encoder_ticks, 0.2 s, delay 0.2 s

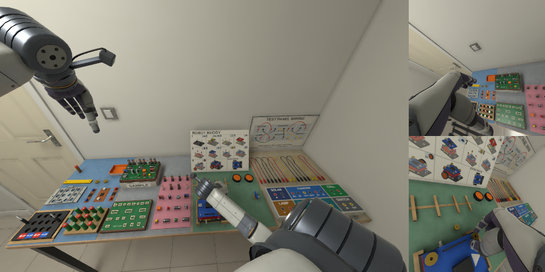R joints -2 19 -9 108 -19 -103 87, 418 -361 92, 0 0 -100, 14 -99 0, 5, tips 14 32 124, 16 60 125, 7 44 63, -10 42 57, -22 41 51. L joints 107 12 -74 78 68 -96 61, 616 -6 588, 0 0 -100, -100 0 0, 96, tips 15 12 123, 21 -106 124, 4 -106 125, -13 -107 122, -28 -104 102. Torso joints 859. Base. Camera 123 -52 788, 65 -50 -57, -61 -80 0
2024,2262,1950,3281,1829,870,3043,5,14,32,124,16,60,125,7,44,63,-10,42,57,-22,41,51,3260,2187,1206,2933,2821,951,2747,96,15,12,123,21,-106,124,4,-106,125,-13,-107,122,-28,-104,102,859,0,0,2048

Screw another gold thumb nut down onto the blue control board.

1885,2512,1923,3373,2082,1252,2737,9,14,29,124,16,64,125,7,44,64,-9,41,58,-21,41,52,3259,2188,1206,2929,2821,953,2744,96,15,12,123,21,-106,124,4,-106,125,-13,-107,122,-28,-104,102,859,0,0,2048
